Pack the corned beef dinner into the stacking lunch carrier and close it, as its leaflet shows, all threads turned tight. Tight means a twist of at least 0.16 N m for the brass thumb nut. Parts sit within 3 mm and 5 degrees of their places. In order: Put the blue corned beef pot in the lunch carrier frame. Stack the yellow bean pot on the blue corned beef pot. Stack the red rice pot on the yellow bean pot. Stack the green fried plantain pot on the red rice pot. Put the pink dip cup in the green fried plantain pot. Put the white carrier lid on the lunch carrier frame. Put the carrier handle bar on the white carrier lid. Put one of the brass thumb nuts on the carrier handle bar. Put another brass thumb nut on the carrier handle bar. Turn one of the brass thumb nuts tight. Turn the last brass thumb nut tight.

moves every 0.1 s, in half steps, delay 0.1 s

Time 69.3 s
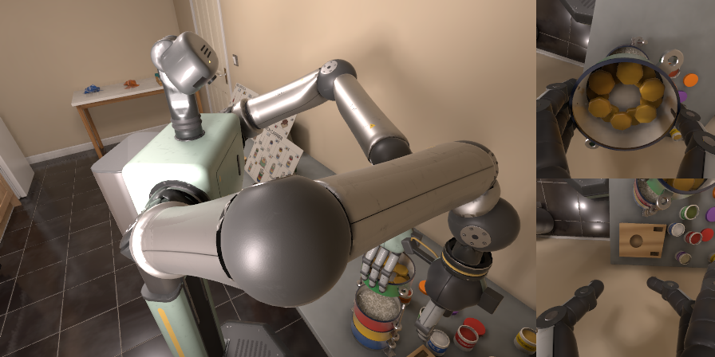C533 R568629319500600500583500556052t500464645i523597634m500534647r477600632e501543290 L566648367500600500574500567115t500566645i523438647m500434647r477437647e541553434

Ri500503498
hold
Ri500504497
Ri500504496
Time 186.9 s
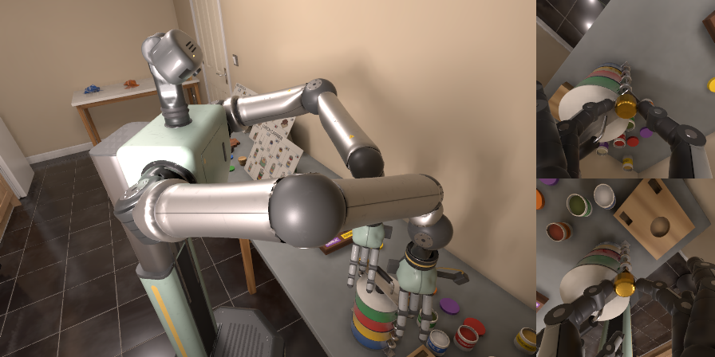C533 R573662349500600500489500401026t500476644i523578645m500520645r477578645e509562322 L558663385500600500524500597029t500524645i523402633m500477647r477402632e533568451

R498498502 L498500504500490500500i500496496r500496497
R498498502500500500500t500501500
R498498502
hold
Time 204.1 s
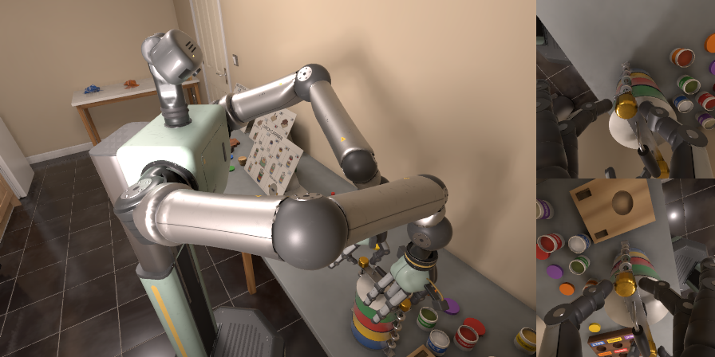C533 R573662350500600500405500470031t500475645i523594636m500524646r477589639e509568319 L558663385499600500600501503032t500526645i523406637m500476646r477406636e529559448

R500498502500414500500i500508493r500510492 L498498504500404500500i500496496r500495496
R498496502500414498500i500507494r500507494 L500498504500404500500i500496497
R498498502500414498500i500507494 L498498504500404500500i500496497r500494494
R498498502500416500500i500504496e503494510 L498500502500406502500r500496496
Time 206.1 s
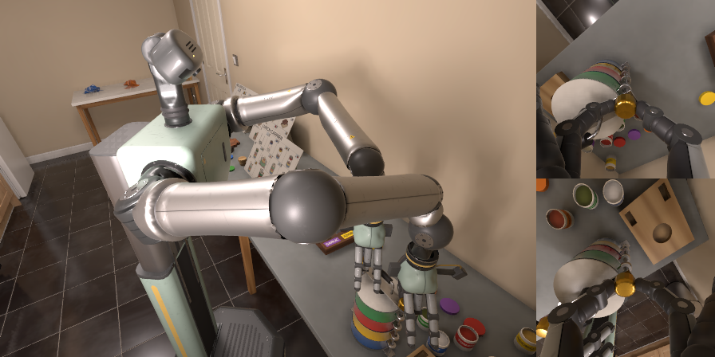C533 R573662350499600500493500400021t500479644i523599632m500517646r477599633e509561322 L558664385499600500520500598020t500519644i523403634m500482646r477403634e533568451

R496496502500524500500t500531483i500494505m500456471r500494505 L496496502500524500500i500507505r500506504
R496496502500566500500t500531484i500493505r500493505 L496496502500566498500i500507505
R496496502500596500500i500493504r500494504 L496496502500596498500t500470484r500504502
R496496502500604500500i500493504r500496503 L496496502500604500500i500505503r500505503e485470487
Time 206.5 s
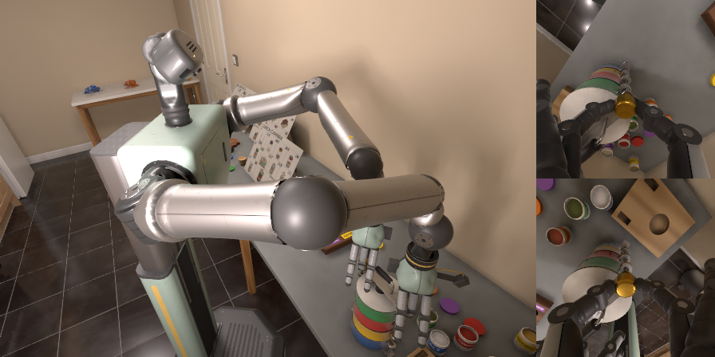C533 R573662350499600500461500408020t500480644i523592638m500517646r477591638e509563321 L558664385500600500551500586020t500519644i523410639m500482646r477410639e533566451

R496496502500582500500i500493504r500495503 L496496504500582500500i500503502r500506503
R496496504500538500500i500493504r500496502 L496496504500538498500r500506503
R496496504500510500500i500493504r500499501 Li500502501r500505502
Ri500493503r500498501 Li500501500r500505502
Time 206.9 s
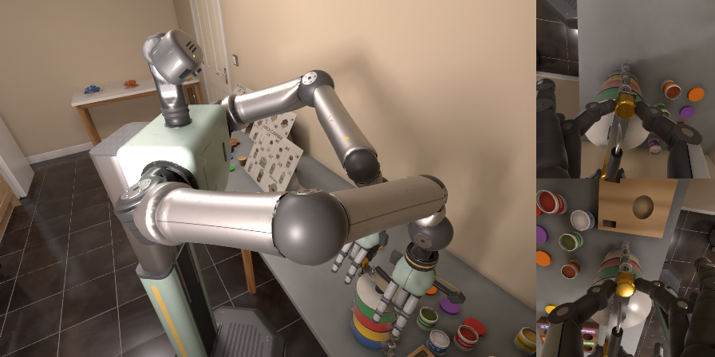C533 R573662350499600500423500436020t500480644i523582643m500517646r477586641e509567319 L558664385500600500585500553020t500519644i523414642m500482646r477418643e530561449

hold
Rr500499500 Li500502501r500503501
R496496502500504500500r500498501 L496496502500504500500i500504502r500502501
R496496502500526500500 L496496502500524500500
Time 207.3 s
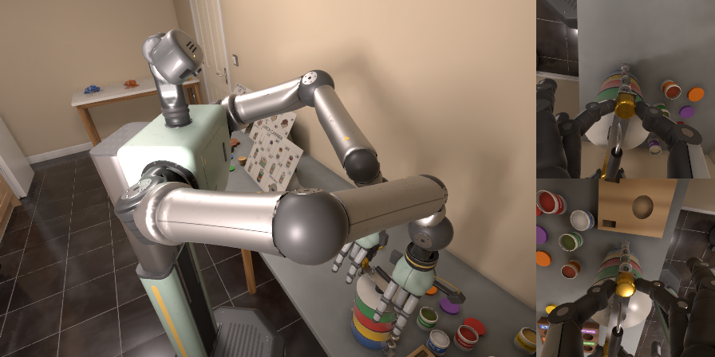C533 R573662350499600500423500436020t500480644i523577645m500517646r477584642e509567319 L558664385500600500585500553020t500519644i523416642m500482646r477422644e530561449

R496496504498544500500r500496502 L498496504500544500500
R496496504500532500500 L496496504500532500500i500503501
R498496504500512498500
R498496504 Li500503501
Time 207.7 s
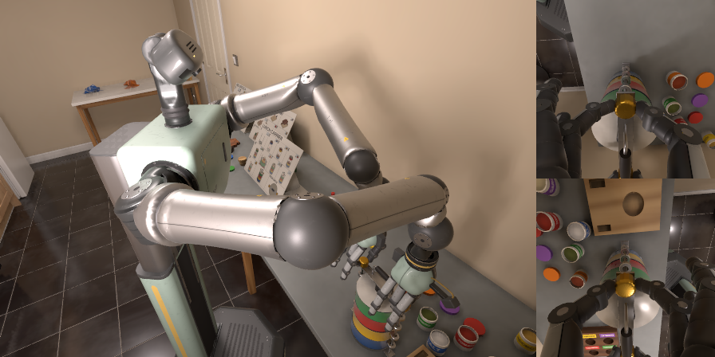C533 R573662349500600500411500455020t500480644i523577645m500517646r477581644e509568318 L558664385499600500594501534020t500519644i523420644m500482646r477422645e530560448

Rr500498501
R498496504500504500500 L496496504500506498500
R498496504500526500500e505500508 L496496504500526498500
R496496504500544500500e503496508 L496496504500544500500
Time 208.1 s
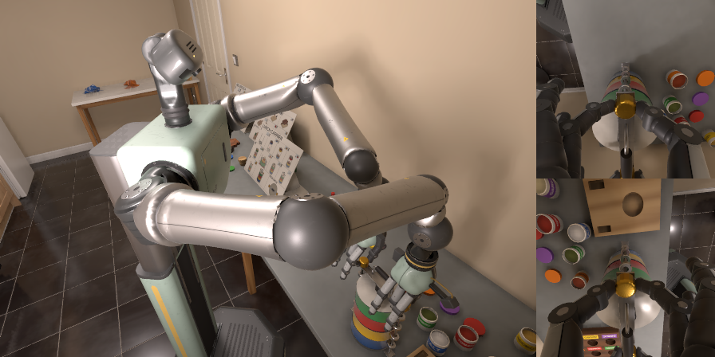C533 R573662349499600500407500462020t500480644i523577645m500517646r477579645e509568319 L558664385500600500597500525020t500519644i523422645m500482645r477422645e529559448

R496496504500532500500 L496496504500534500500
R498496504
hold
hold
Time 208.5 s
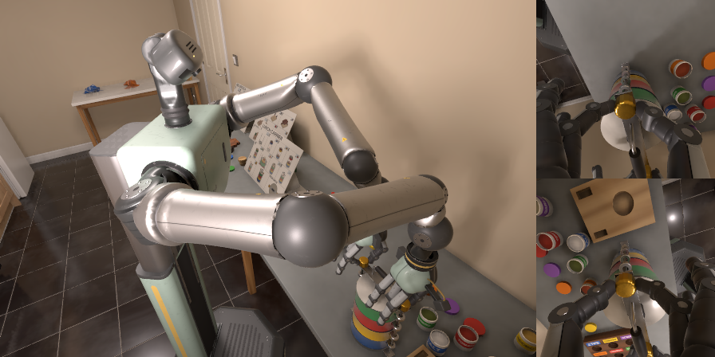C533 R573662349499600500403499475020t500480644i523577645m500518646r477579645e509568319 L558664385499600500599500511019t500519644i523422645m500482645r477422645e529558448

R498496504500528498500 L496498502498526500500
R498496504500548498500 L496498502498548500500
R500496502500536500500 L496496502500536500500
hold
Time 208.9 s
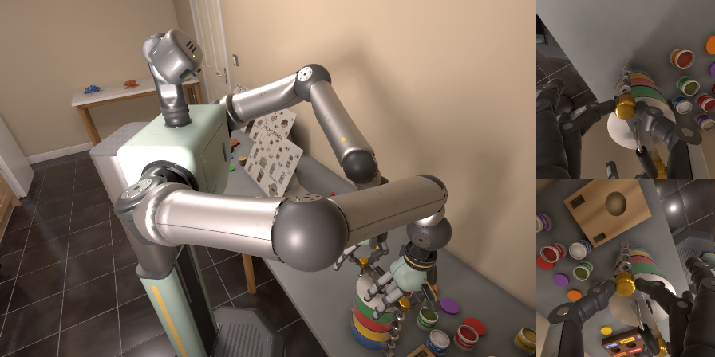C533 R573662350500600500400500496020t500480644i523577645m500517646r477579645e509569318 L558664385499600500600501491019t500519644i523422645m500482645r477422645e528557448

hold
R498496502498518498500e503490510 L496496502500526498500e502506498
R498496502498534498500 L496498502500548498500
R500496502500526500500 L496498502498536500500
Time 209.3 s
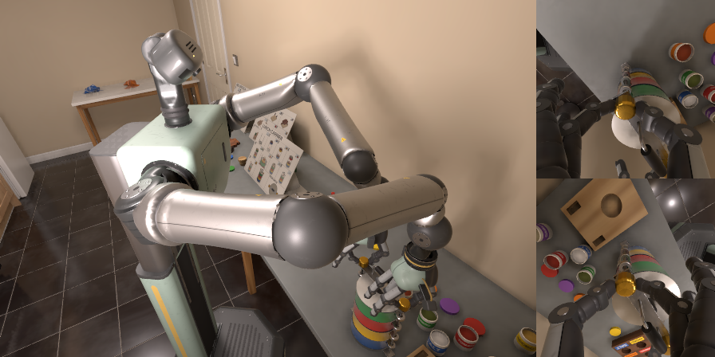C533 R573662350500600500400500510020t500481644i523577645m500518646r477579645e509568319 L558664386500600500596500472019t500519644i523422645m500483645r477422645e528557447

L494496498498514500500
hold
hold
Rt500516494m500474489 Lt500484493m500524489
Rt500501500m500499500 Lt500501500m500501500
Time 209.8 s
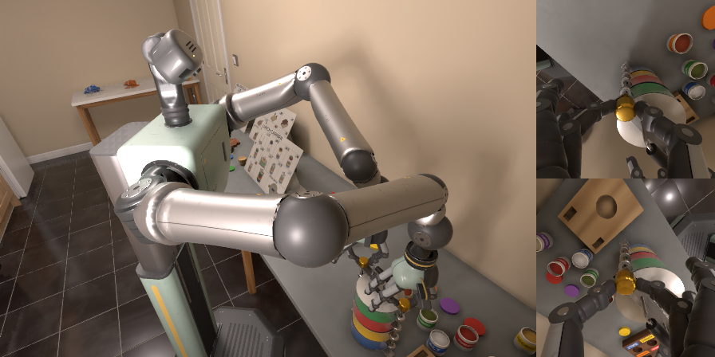C533 R573662350499600500401499514020t500481644i523577645m500518646r477579645e510568319 L558664386499600500594500467019t500519644i523422645m500483645r477422645e528556447

Rt500499500m500499500 Lm500500501
Rm500500499 L496498498m500499500
Rt500499499m500499499 Lt500500499
Rt500499499i500502499m500499499r500502499 Lm500500499
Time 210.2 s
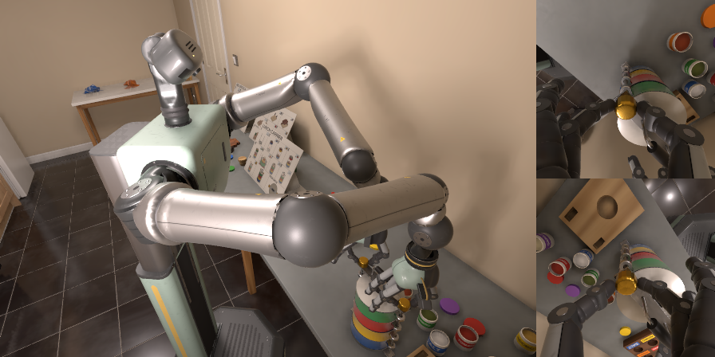C533 R573662350499600500401499514025t500479644i523577645m500521647r477579645e509568319 L558664385500600500594500466025t500522645i523422645m500480646r477422645e528556447

Rt500496500m500502500 Lt500502499m500498499
Rm500502499 Lt500502500m500498499
Rt500498500 Lt500502500m500498500
Ri500503499m500501500r500503499 Li500496498r500495498
Rt500499501i500511494r500512493 Lt500502501i500487493m500498501r500486492
Ri500514492m500501501r500512492 Li500486492r500483491
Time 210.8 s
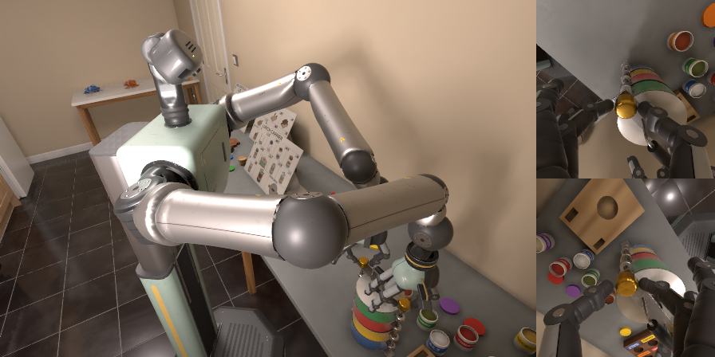C533 R573662350499600500401499514030t500476644i523581643m500524646r477583643e509568319 L558664385500600500594500466029t500524644i523420644m500478646r477420644e528556447

Rt500498501i500513492r500510493 Li500487492r500484490
Ri500511493r500510492 Li500488492r500489492
Ri500508494r500509493 Li500491493m500499500r500493494
R496492502i500507494r500507494 L498492504i500493495r500495496
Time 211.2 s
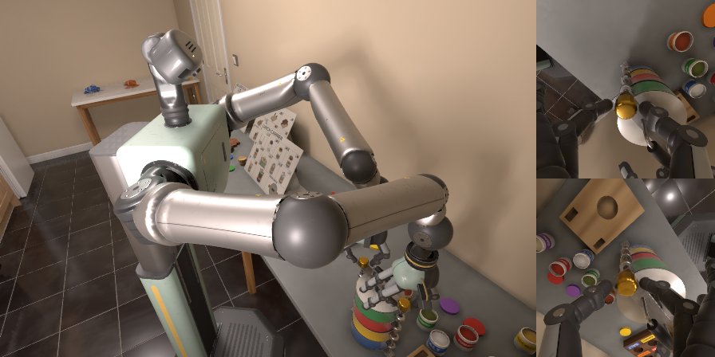C533 R573662350499600500401499514032t500475645i523595635m500524647r477595635e509568319 L558664385500600500594500466032t500526645i523405635m500477646r477403634e528556447

R496482502 L498478504
R498470502r500502498e499484508 L498460502i500496497
R498460504i500502499e497472512 L498440502i500498498
R496444502e491456513 L485424511
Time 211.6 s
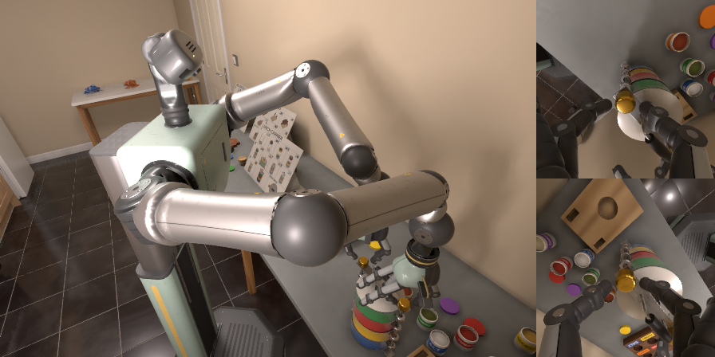C533 R573659349499600500401499514033t500474645i523602630m500524647r477602630e509566319 L558659385500600500594500466032t500526645i523398630m500476646r477398629e527554448

R490428495e485450511 L464420527i500499499
R479426484e476456494 L442432544
R460440467e464458475 L426452554
R455460460e460464469 L426472552
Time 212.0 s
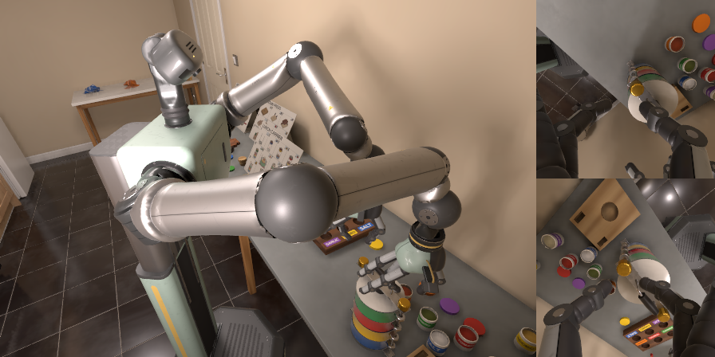C533 R570644347500600500401500514033t500474645i523603629m500524647r477602629e502553316 L549642391500600499594500466033t500526645i523399630m500476646r477398629e523540461

R462476467e470480476 L441486539
R478488478 L464494527
L485496513
hold
